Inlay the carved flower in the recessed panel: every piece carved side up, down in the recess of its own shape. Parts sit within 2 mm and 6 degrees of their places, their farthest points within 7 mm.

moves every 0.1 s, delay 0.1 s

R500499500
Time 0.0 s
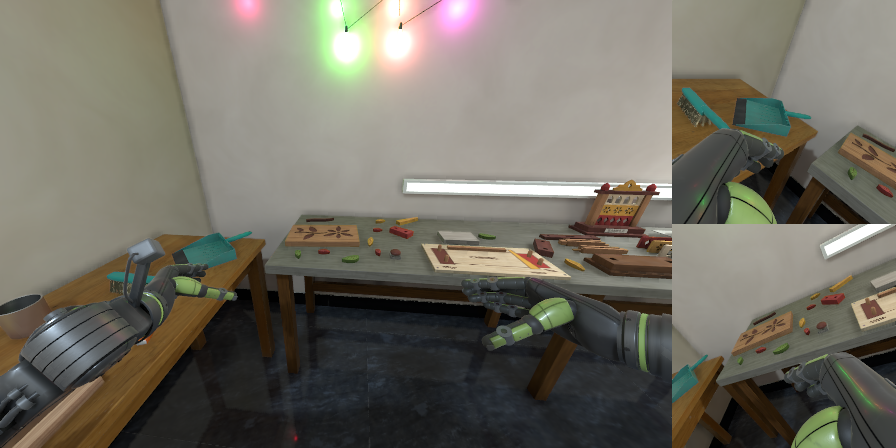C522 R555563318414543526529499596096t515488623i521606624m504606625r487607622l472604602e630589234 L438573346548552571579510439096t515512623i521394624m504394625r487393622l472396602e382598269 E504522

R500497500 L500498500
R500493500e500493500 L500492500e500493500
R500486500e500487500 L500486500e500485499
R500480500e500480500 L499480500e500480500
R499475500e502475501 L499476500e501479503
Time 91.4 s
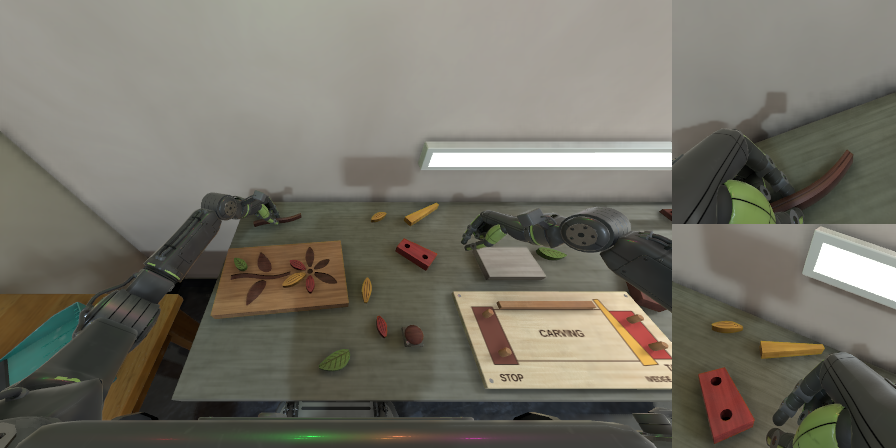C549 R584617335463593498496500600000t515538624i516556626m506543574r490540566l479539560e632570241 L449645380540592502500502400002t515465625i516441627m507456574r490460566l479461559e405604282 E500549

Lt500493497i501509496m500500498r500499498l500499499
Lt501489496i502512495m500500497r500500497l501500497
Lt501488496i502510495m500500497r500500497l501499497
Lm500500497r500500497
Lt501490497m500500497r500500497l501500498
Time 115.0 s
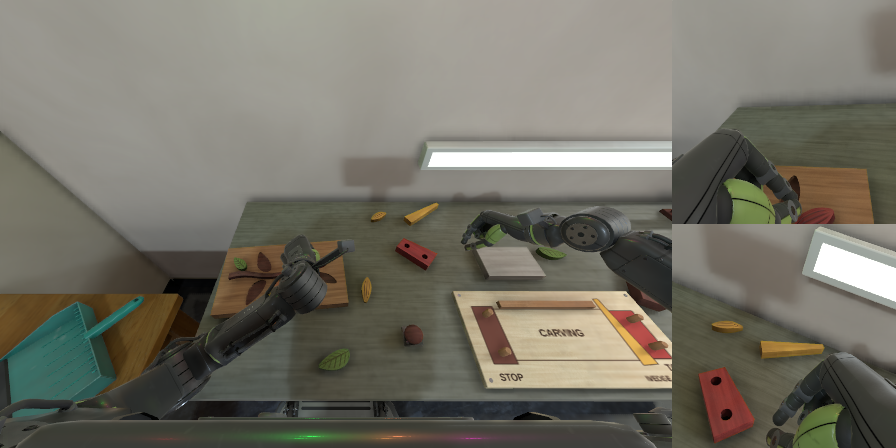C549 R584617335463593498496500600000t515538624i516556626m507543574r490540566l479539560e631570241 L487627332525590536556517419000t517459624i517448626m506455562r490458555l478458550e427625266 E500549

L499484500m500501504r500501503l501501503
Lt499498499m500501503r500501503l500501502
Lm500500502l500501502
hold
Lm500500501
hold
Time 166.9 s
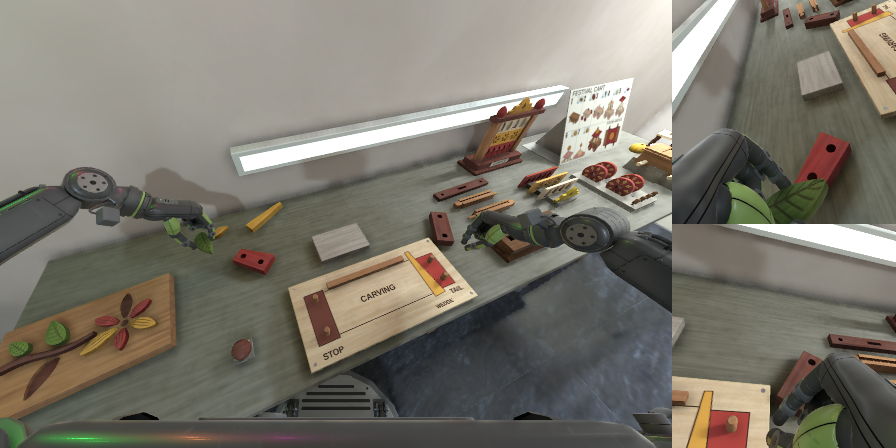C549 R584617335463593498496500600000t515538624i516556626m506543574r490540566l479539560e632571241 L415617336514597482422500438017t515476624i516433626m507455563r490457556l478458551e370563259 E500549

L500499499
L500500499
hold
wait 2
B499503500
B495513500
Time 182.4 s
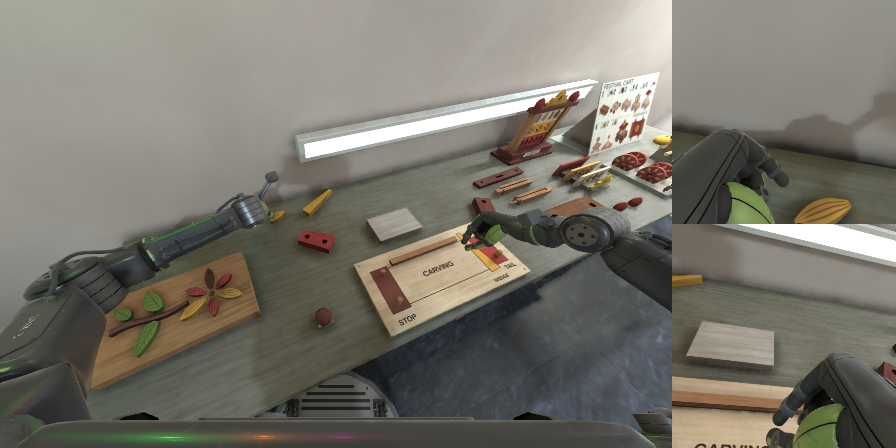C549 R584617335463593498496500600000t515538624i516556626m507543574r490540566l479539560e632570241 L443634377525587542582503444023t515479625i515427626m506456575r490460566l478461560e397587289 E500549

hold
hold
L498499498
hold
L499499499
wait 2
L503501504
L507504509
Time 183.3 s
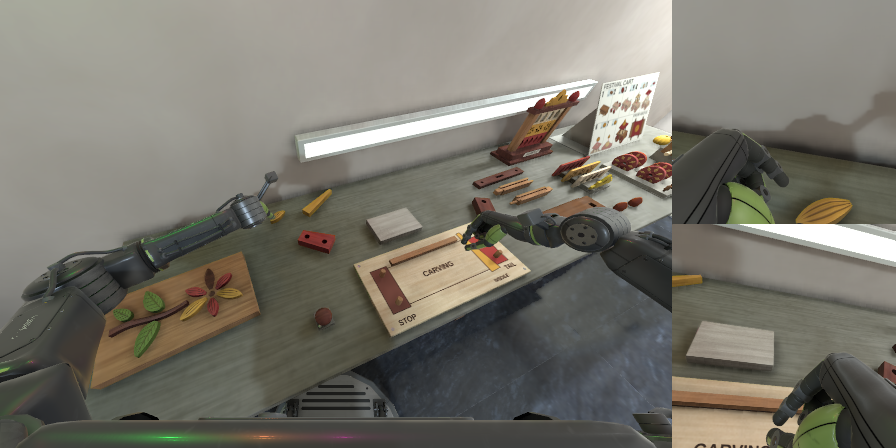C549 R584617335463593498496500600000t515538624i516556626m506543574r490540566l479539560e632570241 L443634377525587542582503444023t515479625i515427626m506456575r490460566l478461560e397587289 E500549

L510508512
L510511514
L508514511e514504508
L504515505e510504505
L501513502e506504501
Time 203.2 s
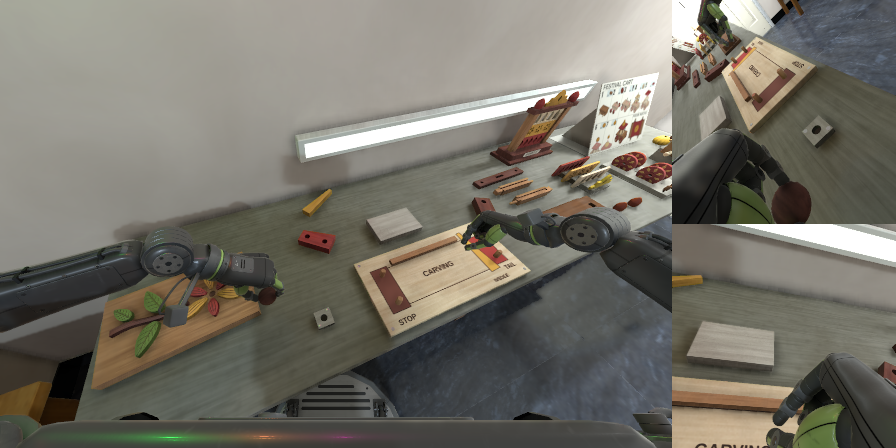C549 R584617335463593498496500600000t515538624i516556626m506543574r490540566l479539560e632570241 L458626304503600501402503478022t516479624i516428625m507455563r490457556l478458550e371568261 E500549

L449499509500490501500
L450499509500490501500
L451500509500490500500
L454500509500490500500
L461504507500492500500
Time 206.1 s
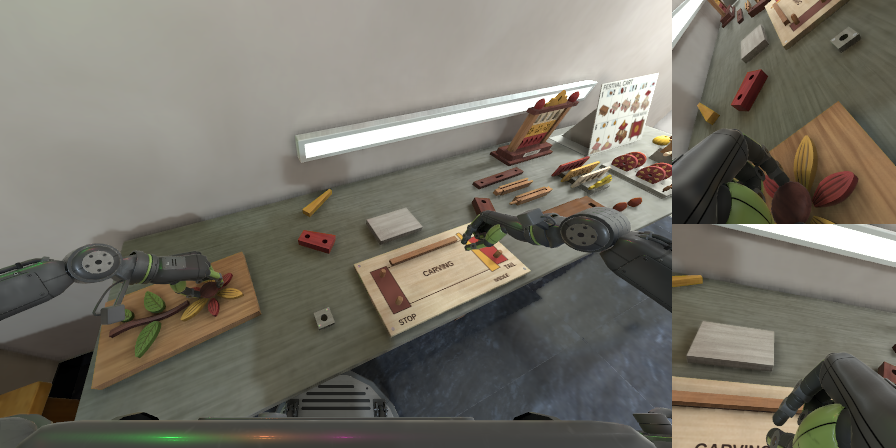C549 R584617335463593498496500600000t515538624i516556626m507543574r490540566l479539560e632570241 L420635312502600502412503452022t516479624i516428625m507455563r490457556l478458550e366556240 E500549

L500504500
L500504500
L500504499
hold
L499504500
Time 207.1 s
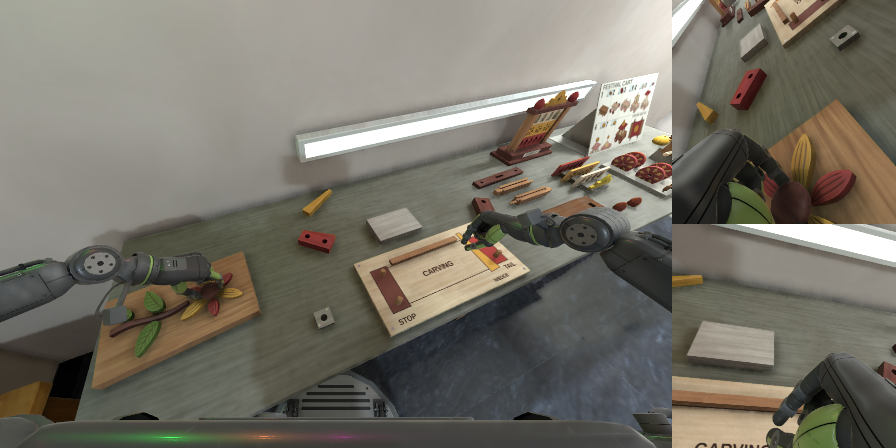C549 R584617335463593498496500600000t515538624i516556626m506543574r490540566l479539560e632570241 L419636312502600503412503452023t516479624i515429625m507455563r490457556l478458550e366557241 E500549

L500495500t500503500i500497500
L500488500
L500482500
L500487499i500499500m500501504r500501502l500501501
Li500499500m500502507r500502506l501502505
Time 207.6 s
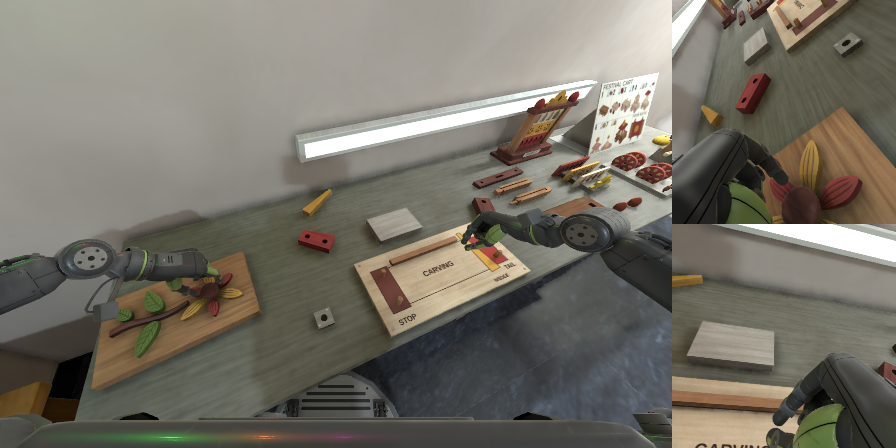C549 R584617335463593498496500600000t515538624i516556626m507543574r490540566l479539560e632570241 L420631312502600503412503452027t515482624i515425625m507455563r490457556l478458550e366555239 E500549

Li500499500m500502508r500501504l500502504
Li500499500m500500506r500503504l500500504
Lt500495500i500505500m499499505r500501506l500501505
Lt500489500i500511500l501501505
Lt499489500i500511500m500500502
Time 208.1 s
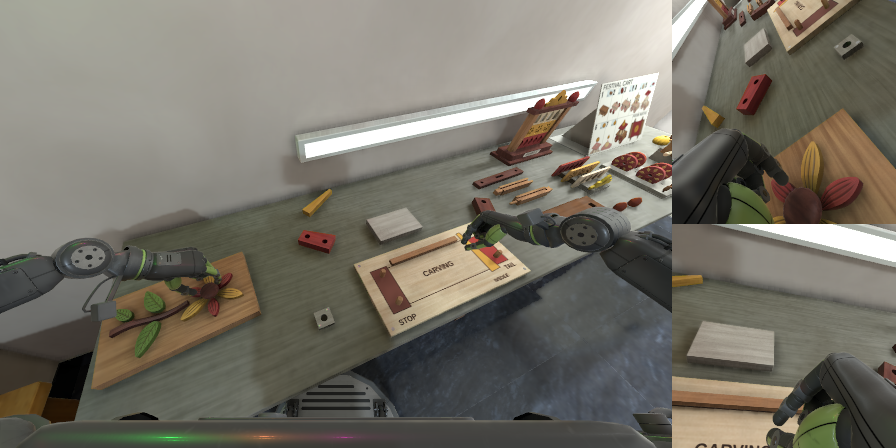C549 R584617335463593498496500600000t515538624i516556626m507543574r490540566l479539560e632570241 L420631312502600502412503452023t516480624i515427625m506456573r490460564l478461558e366555239 E500549

L500500500t499490500i500511500
L500500500499500500500t500493500i500504500
L500500500t500498500i500504500
Lt500498500
L500500500i500503499m500500499l500500499
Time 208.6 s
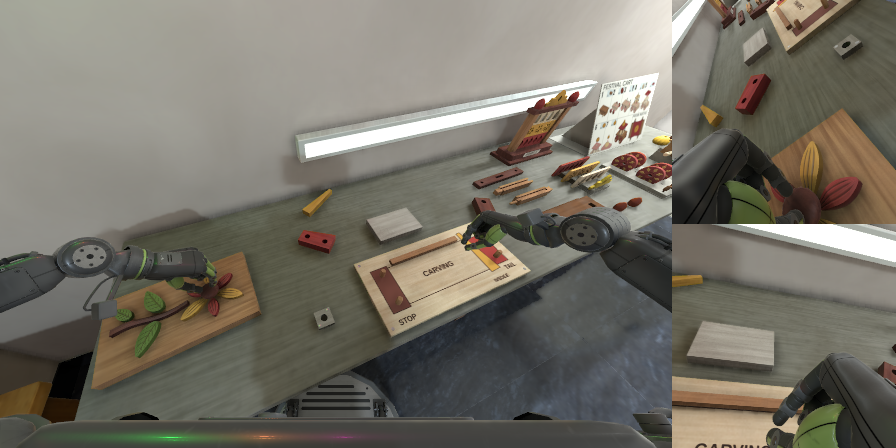C549 R584617335463593498496500600000t515538624i516556626m506543574r490540566l479539560e632570241 L420631312502600501412502452005t515468624i515439625m506457574r490460566l479461560e366555239 E500549

L500500500500500499500t501492498i502508498m500500498r500500498l500500498
Lt500498500i500502500m499500500r500500499l501500500
L500500500t501494498i501506498m500500499r500500498l500500499
L500500500499500500500t500501500i500499500m500500501r500500501l500500501
L500500500t499503501i499496501
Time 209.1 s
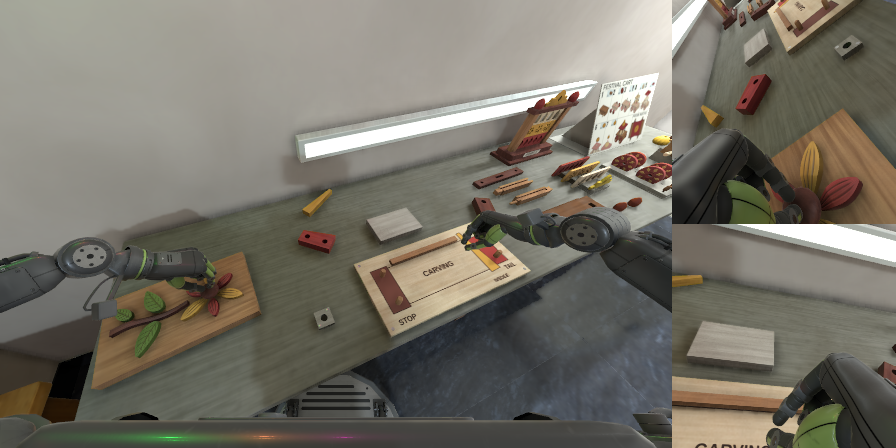C549 R584617335463593498496500600000t515538624i516556626m507543574r490540566l479539560e632570241 L420631312503600501412503452000t516462623i517446624m506457573r490460565l479461559e366555239 E500549

L500501500t499504502
L500503500
L500507499
L500510499
L500514499
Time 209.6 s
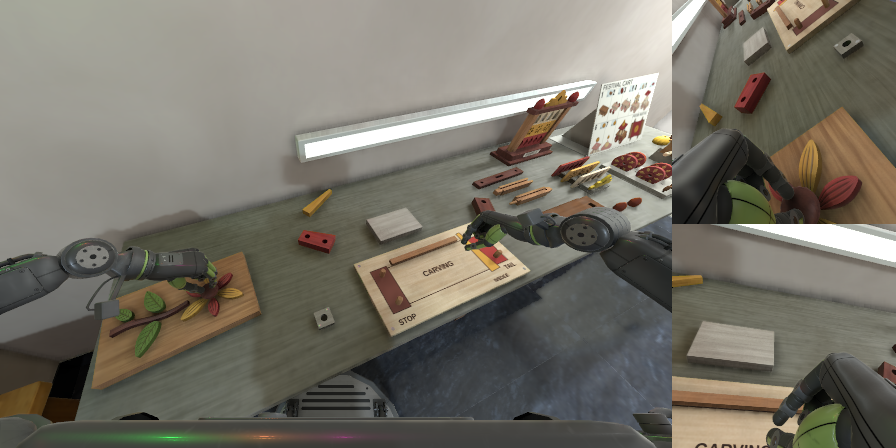C549 R584617335463593498496500600000t515538624i516556626m506543574r490540566l479539560e632571241 L419633312503600501412503452003t515467625i516441625m506456574r490460566l478461560e366556240 E500549

L499517499t500498499
L499516498t501495499
Lt501492498
L499505499
L499495500t501489497i501506498m500500499r500500499l500500499
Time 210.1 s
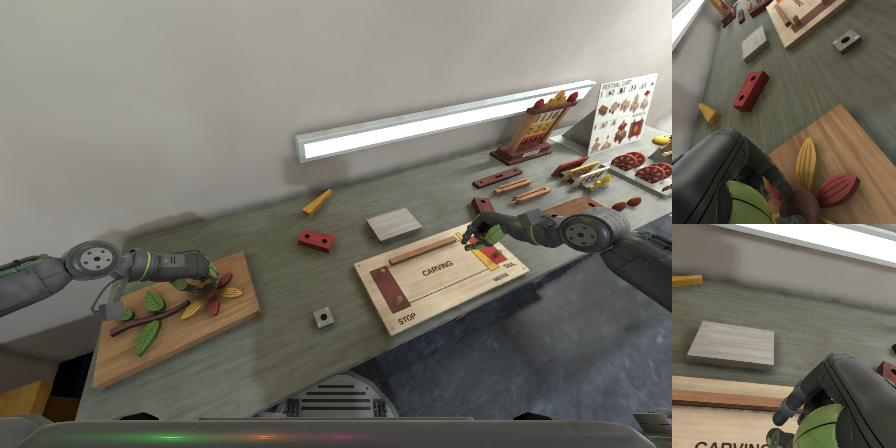C549 R584617336463593498496500600000t515538624i516556626m506543574r490540566l479539560e631571242 L419634312502600502412503452009t514471625i515439626m506456574r490460566l478461560e365556241 E500549

L498487503t501488497i501508497m500500497r500500497l501500498
L497482505t501492498i501507498l501500497
L498486504t501495499i501504499m500500497r500500497
Lt501496499i501503499m500500497r500500497l500500498
Lt500506502i499494502m500500503r500500503l500500503
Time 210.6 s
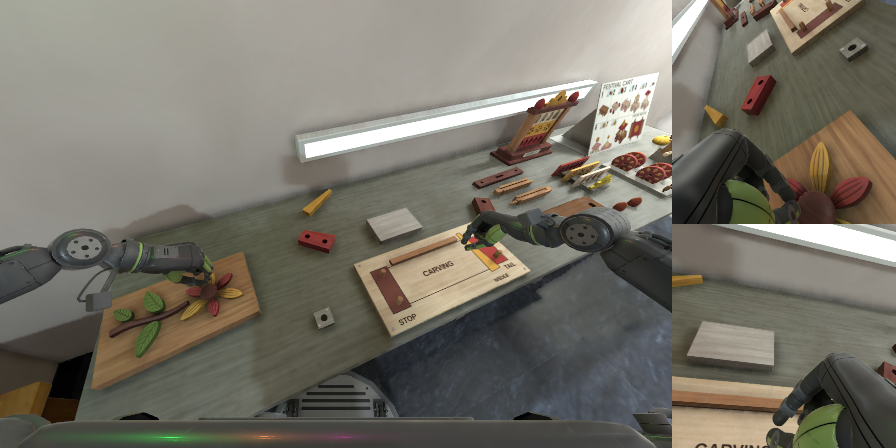C549 R584617335463593498496500600000t515538624i516556626m507543574r490540566l479539560e632570241 L418628314503600501412503452000t516459622i517446623m506456571r490460562l479461557e366555240 E500549

Lt499507502m500500502r500500502l500500502
Lm500500502r500500502
Lm500500502r500500502l500500501
L500501499
hold
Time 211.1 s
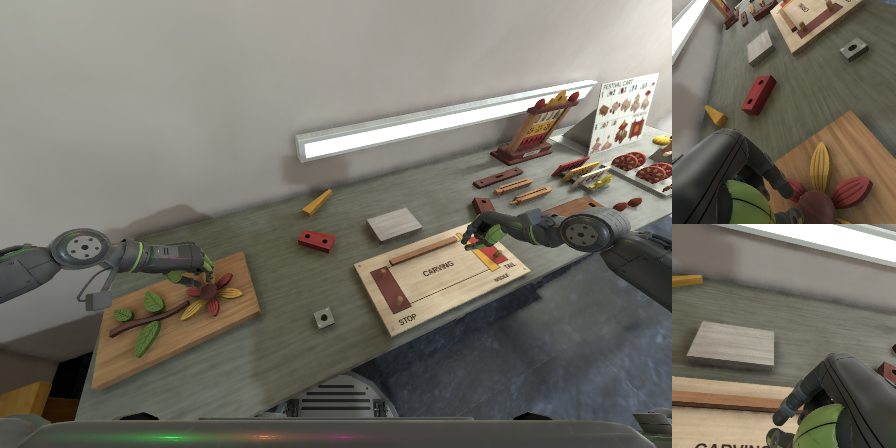C549 R584617335463593498496500600000t515538624i516556626m506543574r490540566l479539560e632570241 L419628313503600501412503452002t515466624i516441625m506457574r490460565l479461559e366555240 E500549

L500500499
hold
L500501499
L499505497
L499507495
L499507495
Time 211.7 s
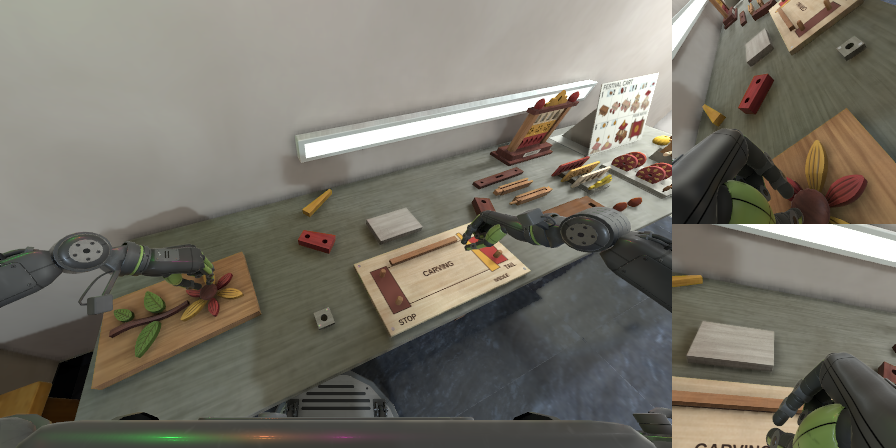C549 R584617335463593498496500600000t515538624i516556626m507543574r490540566l479539560e632570241 L418630312503600500412503452002t515466624i516440625m506457574r490460566l479461559e366555240 E500549

L500506496
L500504498
L500503500
L501502501
L501503501
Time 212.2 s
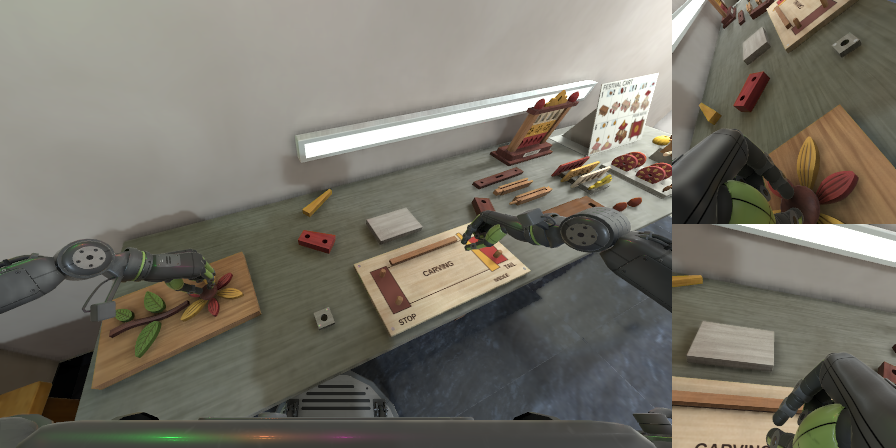C549 R584617335463593498496500600000t515538624i516556626m506543574r490540566l479539560e632570241 L418633311503600501412503452002t515466624i516441625m506457574r490460566l479461559e366555239 E500549

L502504501
L502505500i499498501
L501505500i499497502
L500506500i499497501
L500508500i499497501
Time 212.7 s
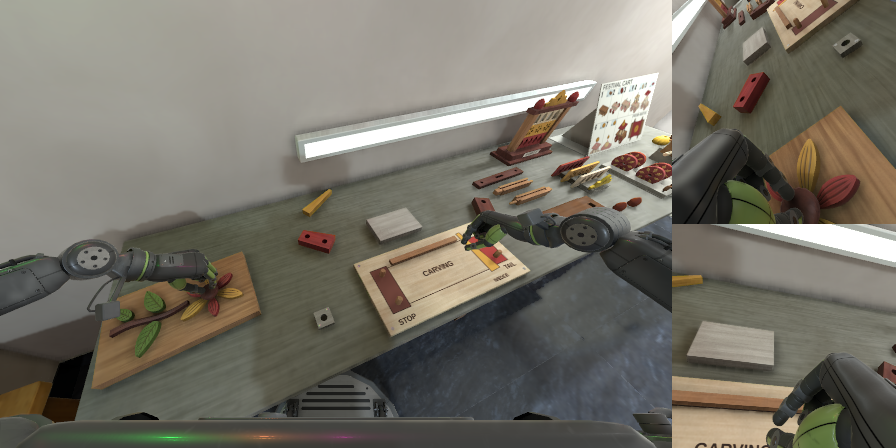C549 R584617335463593498496500600000t515538624i516556626m506543574r490540566l479539560e632571241 L419633312503600501412503452002t515466624i516442626m506457574r490460566l479461559e365556240 E500549

L500508500
L500509500
L500506500
L499500500t500499500
L499493502
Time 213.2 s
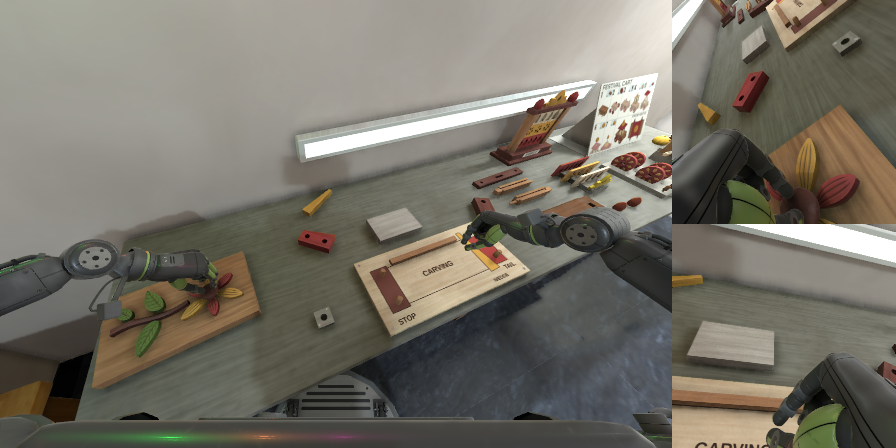C549 R584617336463593498496500600000t515538624i516556626m506543574r490540566l479539560e632571242 L419633312502600501412502452004t515466624i515440626m506456574r490460566l479461559e365556241 E500549

L498484505
L498483505i500501499
hold
hold
L499499500
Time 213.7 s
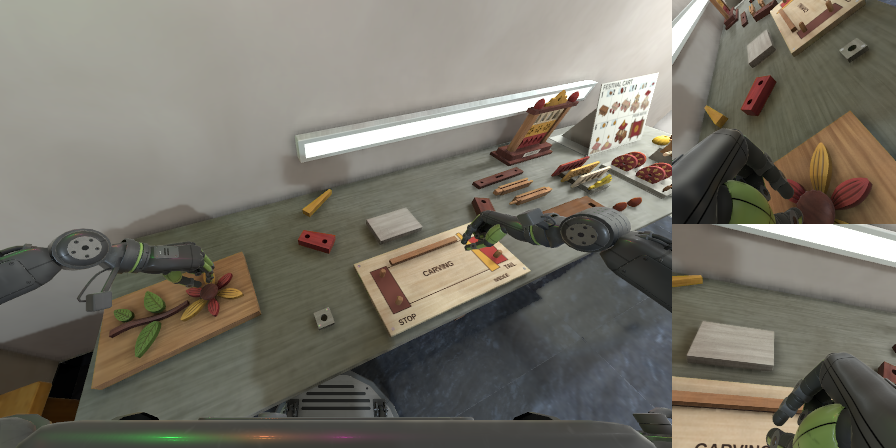C549 R584617335463593498496500600000t515538624i516556626m506543574r490540566l479539560e632570241 L419628313503600501412503452002t515465624i516441625m506456574r490460566l479461559e366555240 E500549

hold
L500502499
L501507496
L501509495
L500508495
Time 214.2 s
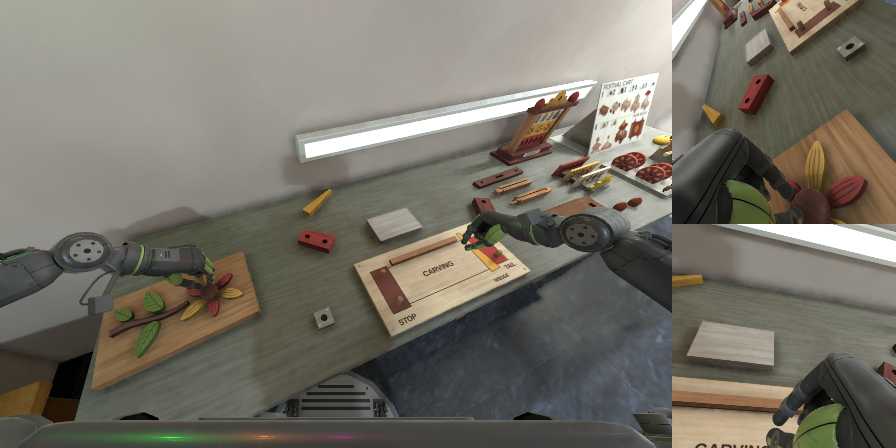C549 R584617335463593498496500600000t515538624i516556626m506543574r490540566l479539560e632570241 L419630312503600500412503452002t515465624i516441625m506456574r490460566l479461559e366555240 E500549

L500507496
L500505499
L500503500
L501503500
L501503500
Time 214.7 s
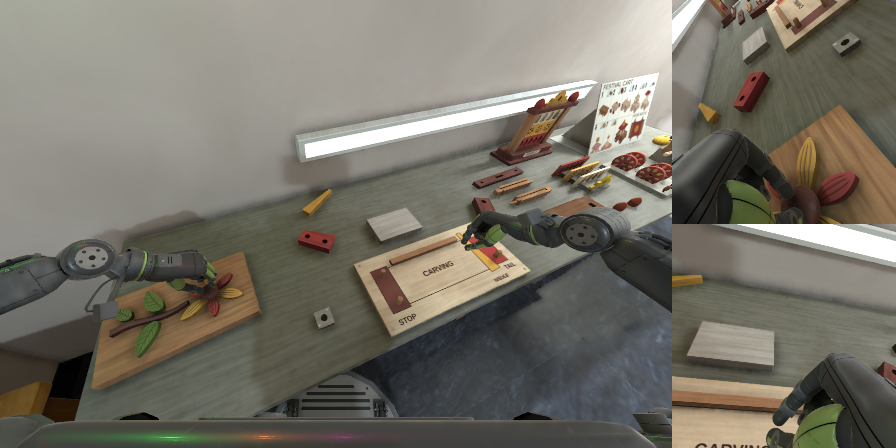C549 R584617335463593498496500600000t515538624i516556626m506543574r490540566l479539560e632570241 L419633311503600501412503452002t515465624i516441625m506456574r490460566l479461559e366555240 E500549

L501504500
L500506500
L500507500
L500508499i499498501
L500509499i499497501
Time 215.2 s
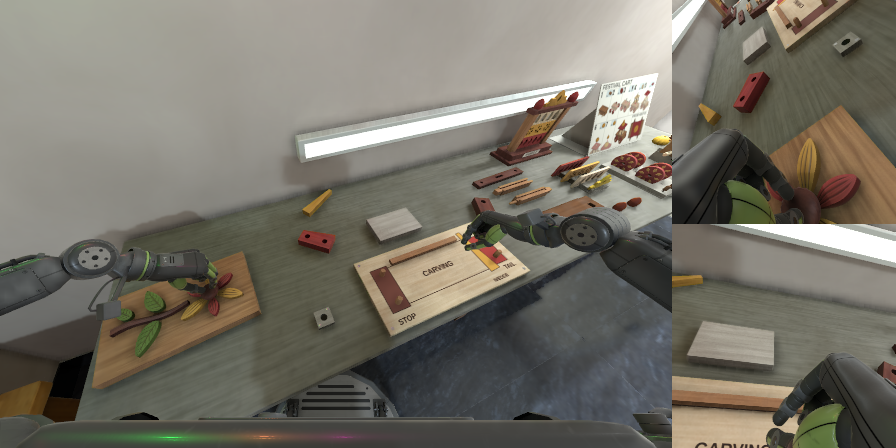C549 R584617336463593498496500600000t515538624i516556626m507543574r490540566l479539560e632571242 L419633312503600501412503452002t515466624i516442625m506456574r490460566l479461559e365556241 E500549

L499506500
L499501500i499496501
L498493502
L497484505i500499501
L498484505i500501500
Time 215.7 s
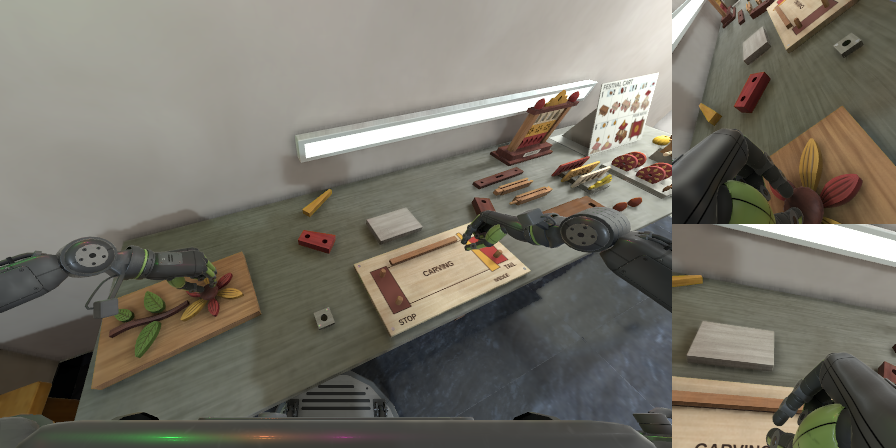C549 R584617335463593498496500600000t515538624i516556626m507543574r490540566l479539560e632570241 L419631312503600500412503452003t515465624i515439626m506456574r490460566l479461559e366556240 E500549

L499491502
hold
hold
hold
L501504497
L501509495
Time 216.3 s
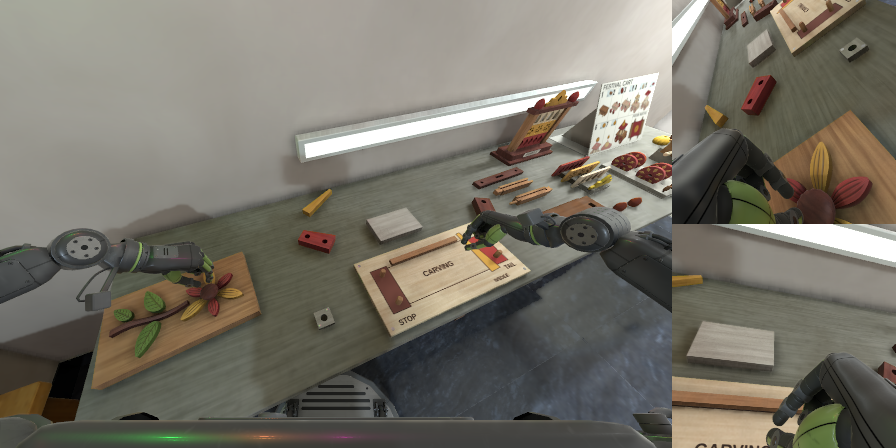C549 R584617335463593498496500600000t515538624i516556626m506543574r490540566l479539560e632570241 L418628313503600501412503452002t515465624i516440626m506456574r490460566l479461559e366555240 E500549

L501510495
L501508496
L501506497
L500504499
L500503500
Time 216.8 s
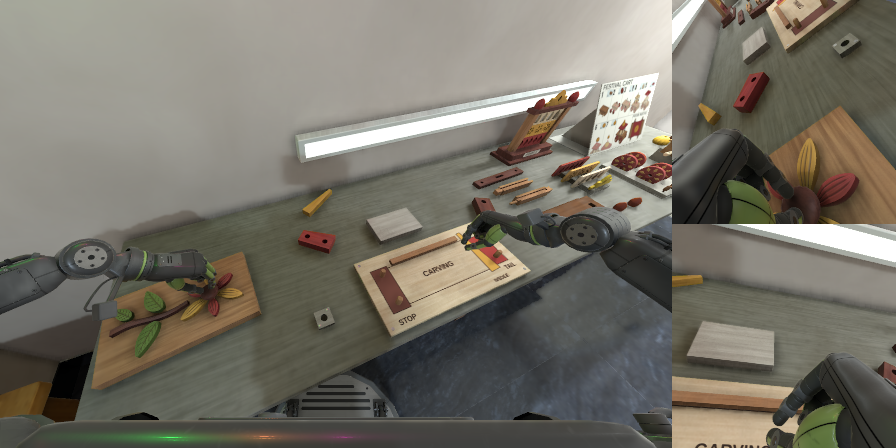C549 R584617335463593498496500600000t515538624i516556626m506543574r490540566l479539560e632570241 L419633311503600501412503452002t515465624i516440626m506456574r490460566l479461559e366555240 E500549

L500503501
L500504501
L500505501i500499500
L500507500
L500508500
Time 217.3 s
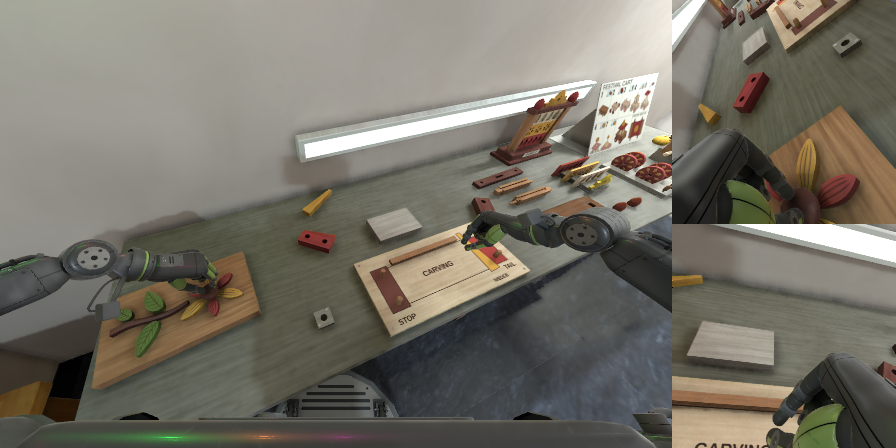C549 R584617335463593498496500600000t515538624i516556626m506543574r490540566l479539560e632570241 L419633312503600501412503452002t515466624i516442625m506456574r490460566l479461559e365556241 E500549

L500509500
Li500498501
L499504500i499497501
L499497501
L498489504
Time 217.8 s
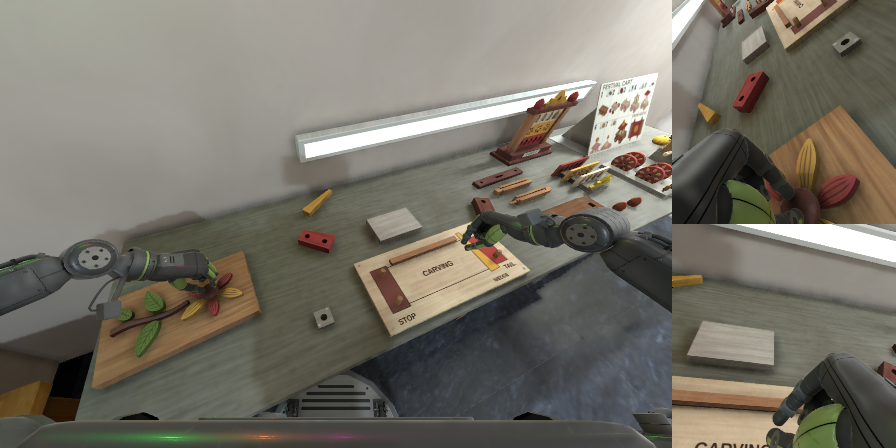C549 R584617335463593498496500600000t515538624i516556626m506543574r490540566l479539560e632570241 L419633312503600501412503452002t515466624i516441626m506456574r490460566l479461559e365556241 E500549

L497483506i500499500
L498487503i500501500
hold
hold
hold
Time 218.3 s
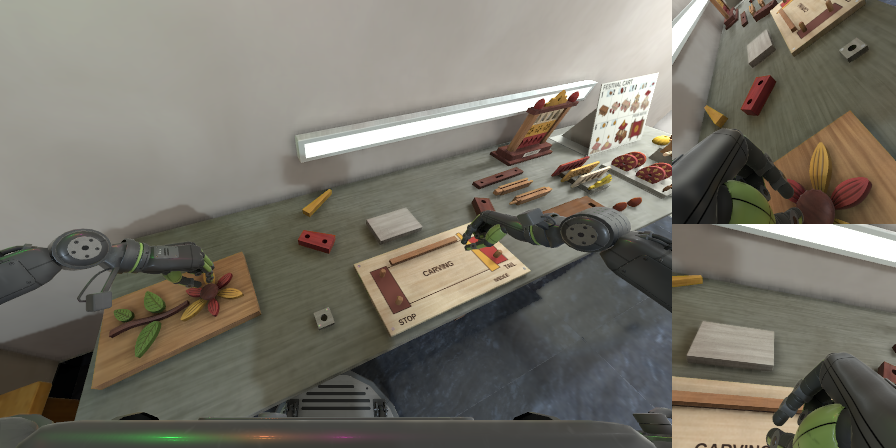C549 R584617335463593498496500600000t515538624i516556626m506543574r490540566l479539560e632570241 L419628313503600501412503452002t515465624i516440626m506456574r490460566l479461559e366555240 E500549

L500504498
L500508495
L501509495
L501508496
L501506497
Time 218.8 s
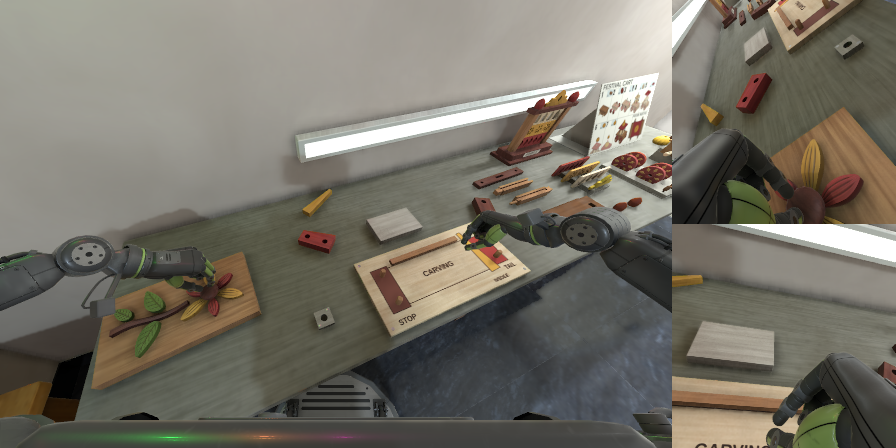C549 R584617335463593498496500600000t515538624i516556626m506543574r490540566l479539560e632570241 L419632312503600501412503452002t515465624i516441626m506456574r490460566l479461559e366555240 E500549

L500504499
L500503500
L501503501
L501504501
L500505500i500499500
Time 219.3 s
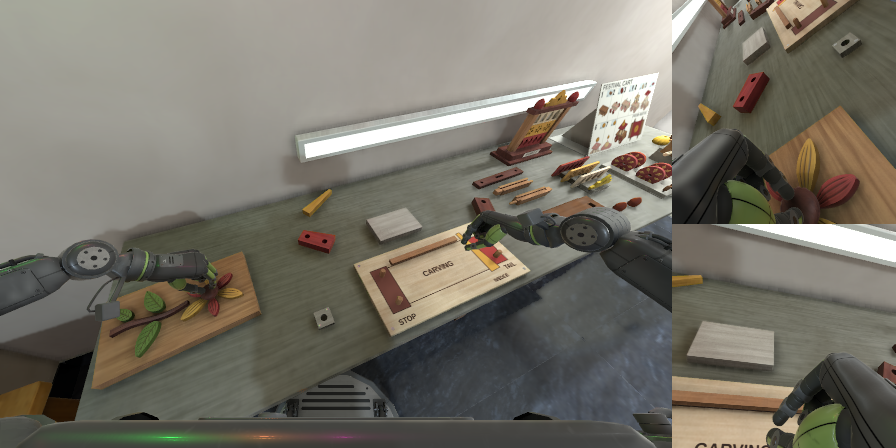C549 R584617335463593498496500600000t515538624i516556626m507543574r490540566l479539560e632570241 L419633312503600501412503452002t515466624i516442626m506456574r490460566l479461559e365556240 E500549

L499507500
L500508500i500498500
L500509500
L499508500500500500500
L499503500
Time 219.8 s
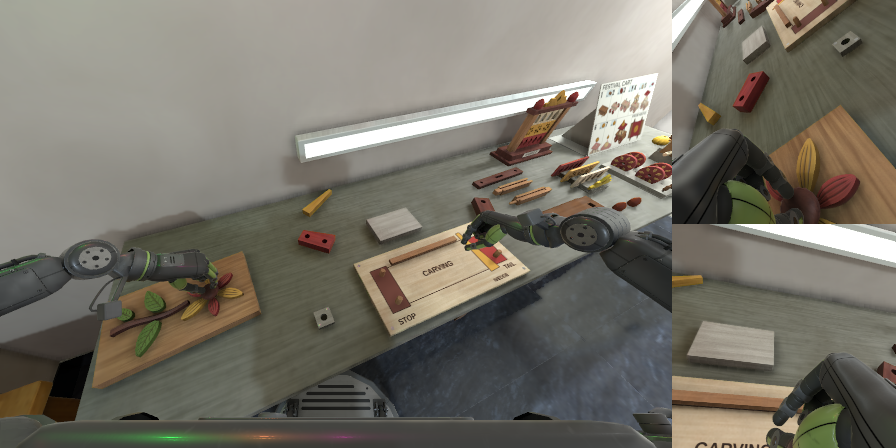C549 R584617336463593498496500600000t515538624i516556626m506543574r490540566l479539560e632571242 L419633312502600501412503452003t515466624i516440625m506456574r490460566l479461559e365556241 E500549

L499497501
L498489504
L497482505
L498486503i500501500
hold
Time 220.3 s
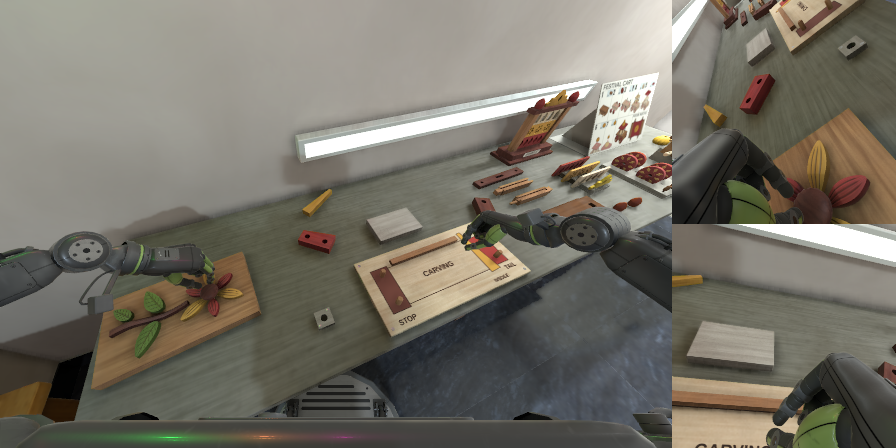C549 R584617335463593498496500600000t515538624i516556626m506543574r490540566l479539560e632570241 L418629313503600501412503452002t515465624i516440625m506456574r490460566l479461559e366555239 E500549

hold
L500500500
hold
hold
hold
L500500500
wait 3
L500504497
L501508495
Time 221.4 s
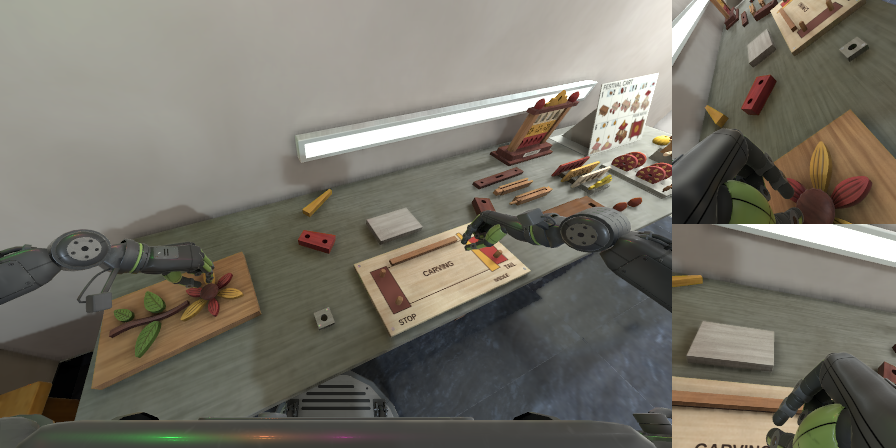C549 R584617335463593498496500600000t515538624i516556626m506543574r490540566l479539560e632570241 L419628313503600501412503452002t515465624i516441625m506456574r490460566l479461559e366555240 E500549

L501509495
L501508496
L501506498
L500504499
L500503500
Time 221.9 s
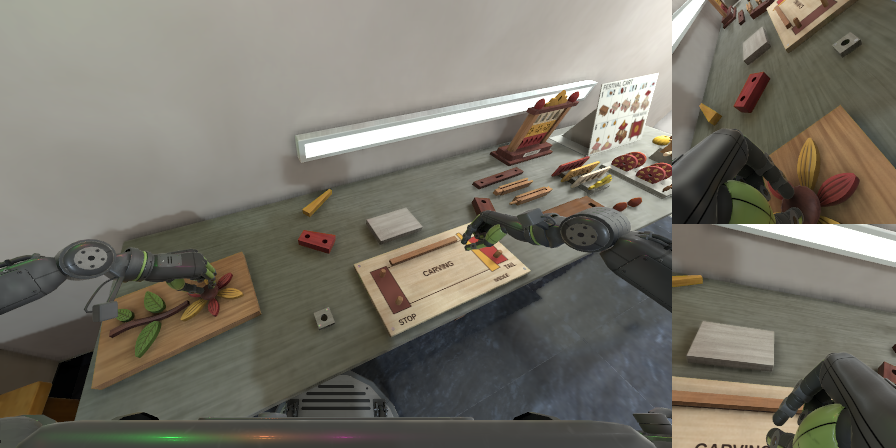C549 R584617335463593498496500600000t515538624i516556626m507543574r490540566l479539560e632570241 L419633311503600501412503452002t515465624i516441625m506456574r490460566l479461559e366555240 E500549

L501503501
L501504501
L501505501
L501507501i499498501
L501509501
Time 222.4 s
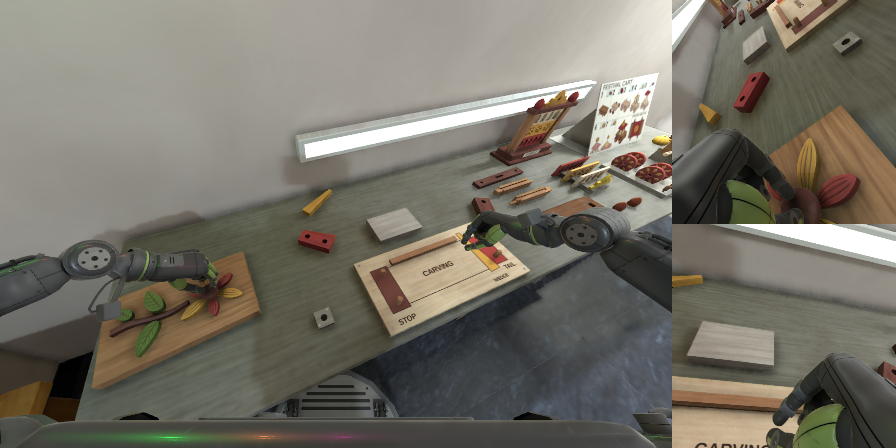C549 R584617336463593498496500600000t515538624i516556626m507543574r490540566l479539560e632571241 L419633312503600501412503452003t515466624i516442625m506456574r490460566l479461559e365556241 E500549

hold
Li500501499
L500504500
L500497501t500497500
L498489503
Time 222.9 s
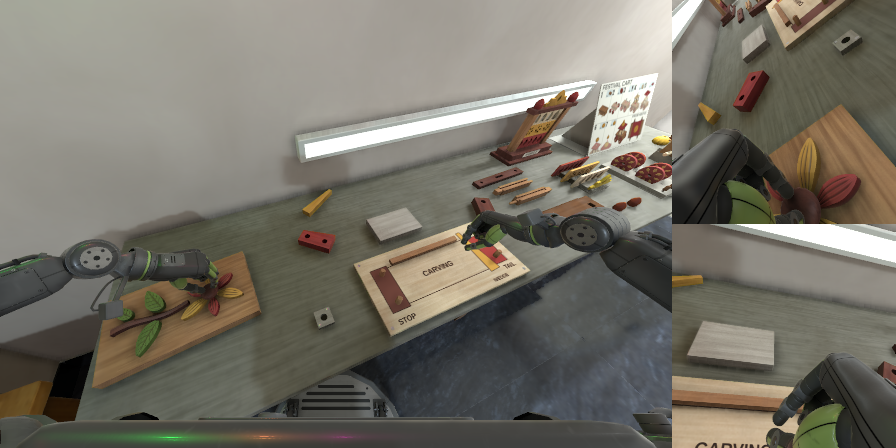C549 R584617336463593498496500600000t515538624i516556626m507543574r490540566l479539560e632571242 L419633312502600501412502452004t515468625i516440625m506456574r490460566l479461559e365556241 E500549

L497482505
L498487504t500500499
L500495501t500501500
hold
hold
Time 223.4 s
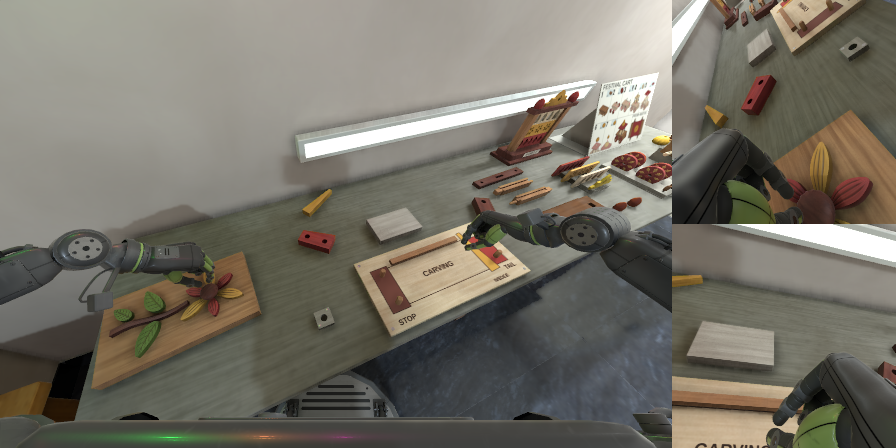C549 R584617335463593498496500600000t515538624i516556626m507543574r490540566l479539560e632570241 L419628314503600501412503452002t515465624i516441625m506456574r490460566l479461559e366555240 E500549

L503504500
L507508499500500499500
L508508499
L506507499501500499500
L504506499
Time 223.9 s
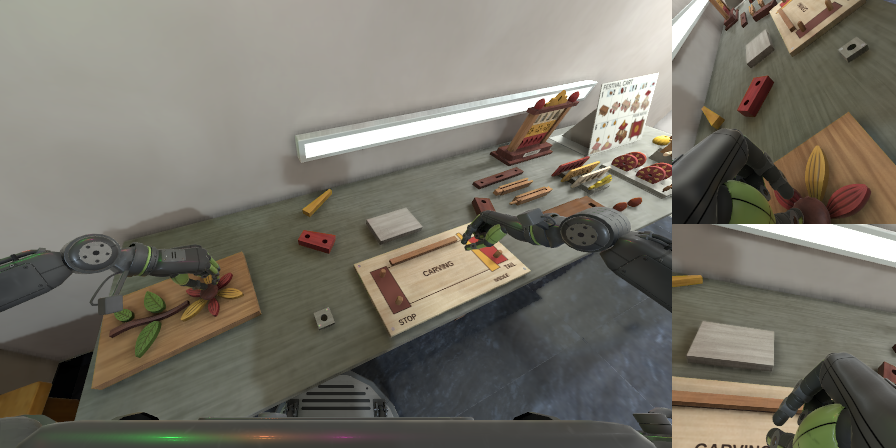C549 R584617335463593498496500600000t515538624i516556626m506543574r490540566l479539560e632570241 L422631313504600501412504452002t515466624i516441625m506456574r490460566l479461559e366556241 E500549

L501504500
L501504500
L501505500
L502507500
L502509501t500499500
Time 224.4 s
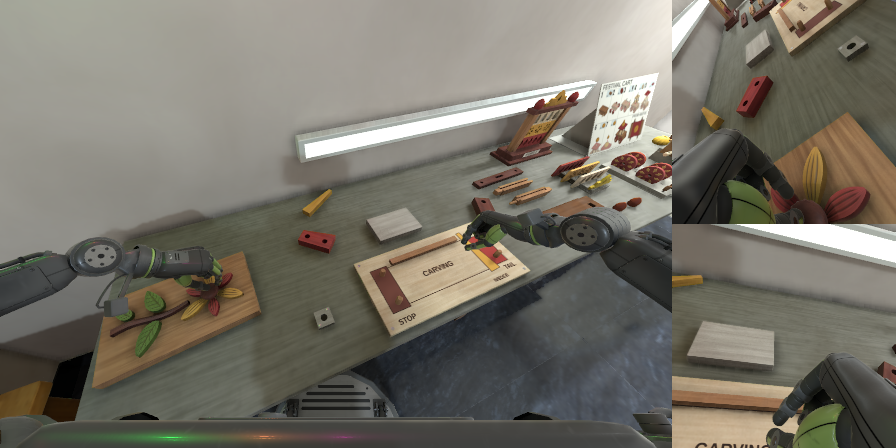C549 R584617336463593498496500600000t515538624i516556626m506543574r490540566l479539560e632571242 L422633314504600502412504452003t515466624i516441625m506456574r490460566l479461559e366557242 E500549

hold
Lt499500500
L500504500
L500498501
L498489504
